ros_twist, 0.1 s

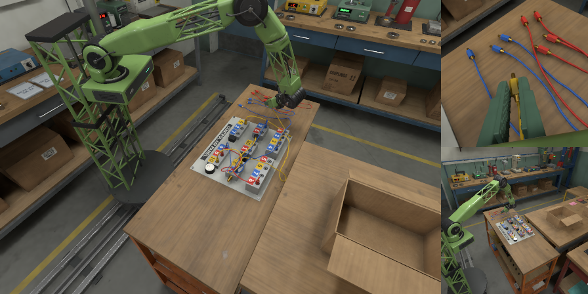R 843 202 65, -48 60 -64, 76 65 4, 13. Base. Camera 768 -945 883, -12 67 -73, 99 17 0

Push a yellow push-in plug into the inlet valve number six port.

twist: {linear: {x: 0.012, y: -0.120, z: 0.180}, angular: {x: -0.40, y: -0.73, z: 0.06}}
gripper: {position: 0.000}
cmd_vel: {linear: {x: 0.000, y: 0.000}, angular: {z: 0.00}}
